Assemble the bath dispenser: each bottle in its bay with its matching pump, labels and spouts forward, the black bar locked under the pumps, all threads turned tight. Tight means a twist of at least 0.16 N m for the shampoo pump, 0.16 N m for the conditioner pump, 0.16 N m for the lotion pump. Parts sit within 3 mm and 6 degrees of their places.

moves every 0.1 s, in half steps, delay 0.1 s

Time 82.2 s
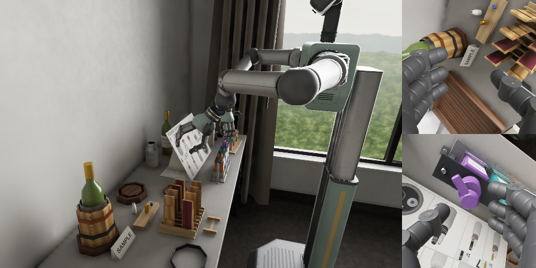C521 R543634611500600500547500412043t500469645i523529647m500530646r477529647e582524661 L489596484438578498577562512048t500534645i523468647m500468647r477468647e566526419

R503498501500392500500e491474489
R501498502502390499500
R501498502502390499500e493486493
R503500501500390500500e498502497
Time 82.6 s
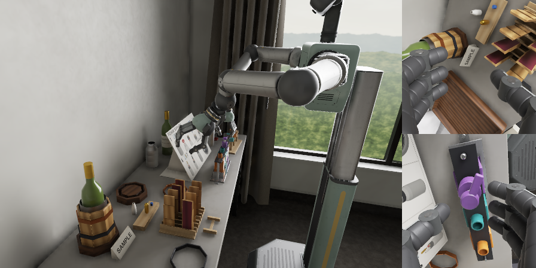C521 R543634611500600500597500474043t500469645i523529647m500530646r477529647e580519659 L489596484438578498577562512048t500534645i523468647m500468647r477468647e566526419

R504500502500390500500
R504498502500390500500e497496495
R501496502500392500500e500508500
R503500501500390500500
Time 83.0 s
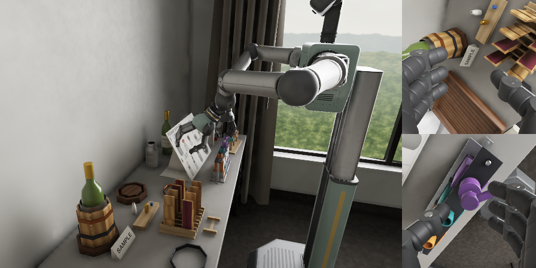C521 R543634611500600500585500552043t500469645i523529647m500530646r477529647e580518658 L489596484438578498577562512048t500534645i523468647m500468647r477468647e566526419

R504500502500390500500e499504498
R503498501501390502500
R503498501501392502500e498500497
R503498501502390499500e498508497
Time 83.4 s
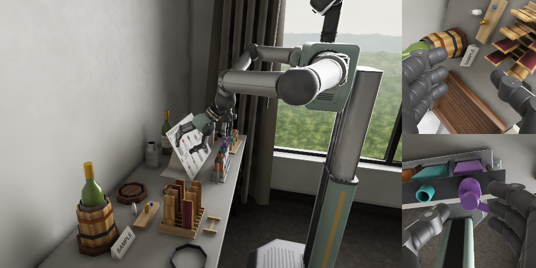C521 R543634611500600500520500598043t500469645i523529647m500530646r477529647e580518658 L489596484438578498577562512048t500534645i523468647m500468647r477468647e566526419

R503500501502390499500
R502506503500406500500
R501516502500432500500
R503536501500460500500
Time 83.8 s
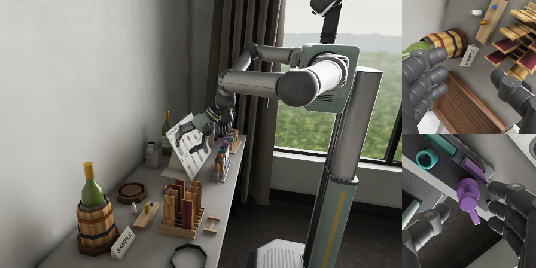C521 R543634611500600500446500584043t500469645i523529647m500530646r477529647e580517658 L489596484438578498577562512048t500534645i523468647m500468647r477468647e566527419

R503552498500484500500
R507550500t500504500i500496500m500497500r500496500
R506530498t500507500i500493500m500493500r500493500
R504512499t500510500i500490500m500490500r500489500
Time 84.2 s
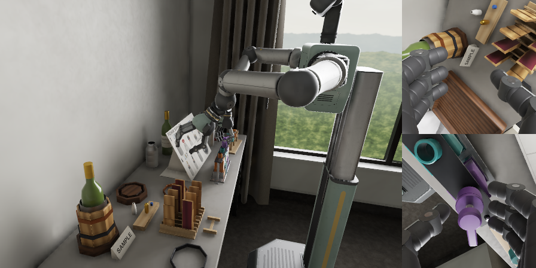C521 R543644611501600500431500573043t500469645i523529647m500529646r477529647e577523655 L489596484438578498577562512048t500534645i523468647m500468647r477468647e565527419

R504504499t500511500i500495500m500489500r500494500
Rt500505500i500495500m500495500r500494500
Rt500503499i500499499m500498499r500498499
Rt500508497i500496499m500494498r500496499
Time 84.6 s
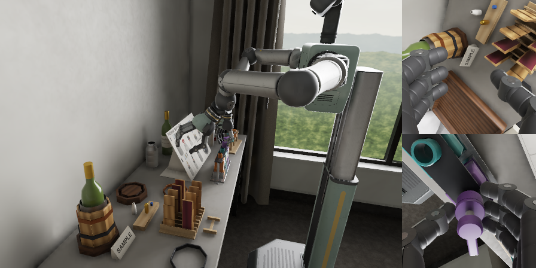C521 R544646610500600500432500573030t500477646i523521647m500524647r477520647e577524655 L489596484438578498577562512048t500534645i523468647m500468647r477468647e566527419

R501500502500524500500t500515495i500493498m500490497r500494498
R501502502498570501500t500516494i500493498m500488497r500493498
R499502503498602501500t500516494i500493498m500486496r500493498
R501500504498614501500m500483495r500494498
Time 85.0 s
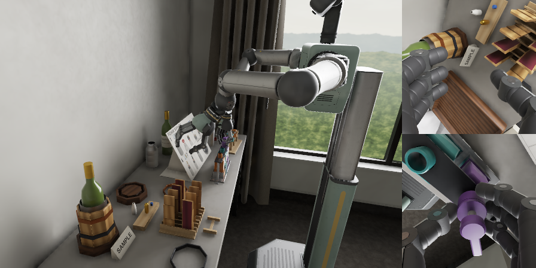C521 R543646610500600500450500587028t500480644i523515645m500526647r477515645e578526656 L489596484438578498577562512048t500534645i523468647m500468647r477468647e565527419

R502500506498614501500i500497499e511526509
R502500503498616501500r500496499
R502502503498616501500r500497499
R504500502497614499500
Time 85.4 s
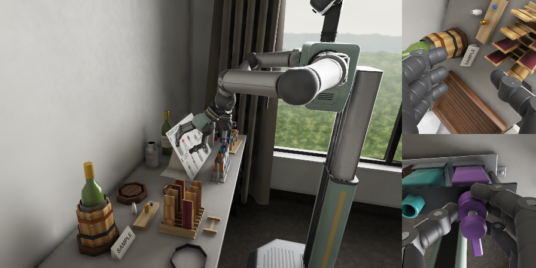C521 R543646611500600500532500595028t500480644i523511644m500526647r477513645e581531659 L489596484438578498577562512048t500534645i523468647m500468647r477468647e566525419

R504500502497616499500
R505502504500614500500e508522504
R504502502500614500500
R506500501498616501500
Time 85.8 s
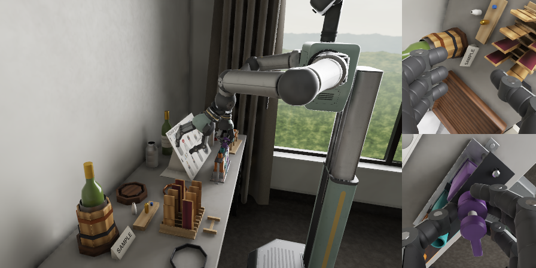C521 R543646612500600500592500538028t500480644i523510644m500525647r477513645e584537661 L489596484438578498577562512048t500534645i523468647m500468647r477468647e566526419

R506500501498616501500
R506502501498612501500
R506502501498614501500e507520500
R507500500500614500500
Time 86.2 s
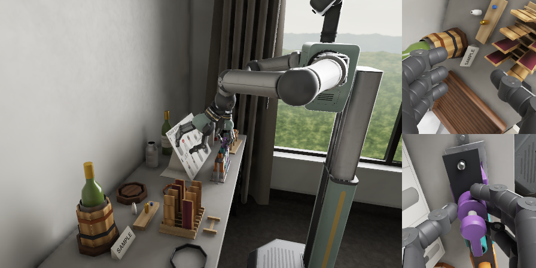C521 R543646612500600500589500455028t500480644i523510644m500525647r477513645e587543662 L489596484438578498577562512048t500534645i523468647m500468647r477468647e566526419

R506500498500614500500
R503502498498616501500e503516498
R503502498498616501500e498504497
R503500498500614500500
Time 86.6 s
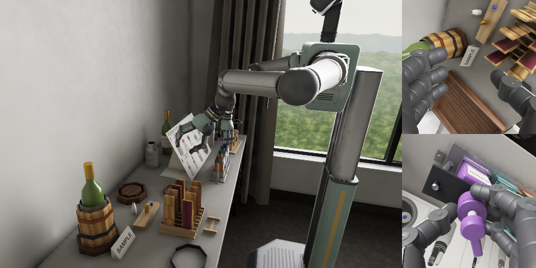C521 R544646612500600500525500403028t500480644i523510644m500525647r477513645e588546662 L489596484438578498577562512048t500534645i523468647m500468647r477468647e565526419

R503500498500616500500e495498496
R503502498500612500500
R502500499501614502500e495498496
R502500499501616502500e495496496
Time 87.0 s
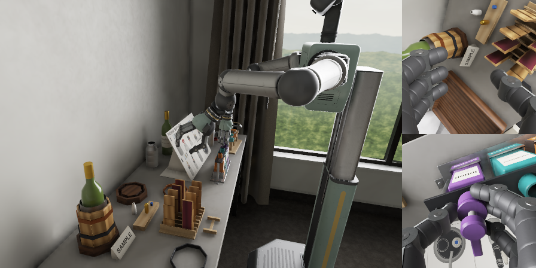C521 R544647611500600500444500417028t500480644i523510644m500526647r477513645e588547662 L489596484438578498577562512048t500534645i523468647m500468647r477468647e565526419

R502500499498614501500
R502500499498616501500e498502497
R501502502500614500500t500507498m500491498r500499500e494498494
R498500501500614500500t500501500m500499500r500500501
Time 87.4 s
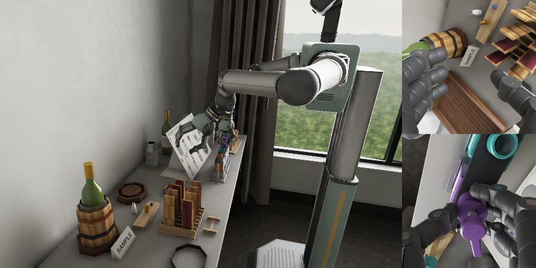C521 R544647611500600500401500488028t500480644i523510644m500526647r477513645e588547662 L489596484438578498577562512048t500534645i523468647m500468647r477468647e565526419

R500500500500590500500t500499500i500501500m500501500r500501500
R503500501500544500500
R503500501t500499500i500502500m500501500r500501499
Rt500499500i500502500r500502500
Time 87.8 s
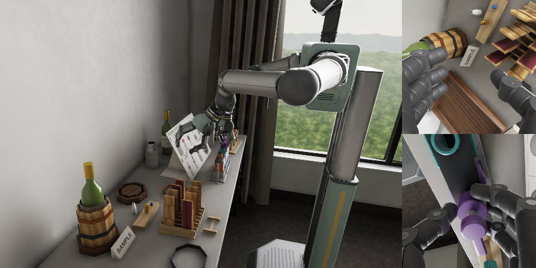C521 R543647611500600500412500548031t500479645i523511644m500527647r477514645e588549661 L489596484438578498577562512048t500534645i523468647m500468647r477468647e565526419

Rt500495500i500506501m500505500r500506501
Rt500489500i500514502m500507500r500513501
Rt500490500i500515502r500513501
Rt500494500i500512502m500503500r500510501
